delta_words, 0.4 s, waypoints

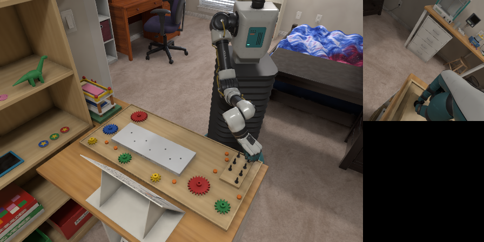R 312 840 731, 0 100 1, 84 0 -55, 0, tips 15 36 125, 16 55 126, 6 43 74, -10 40 66, -21 39 59. Base. Camera 886, 1 65 76, 100 -1 0

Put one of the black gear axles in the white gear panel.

R left 1 up 16 tipaway 0t501514495i502490495m500500495r500500495l501500495
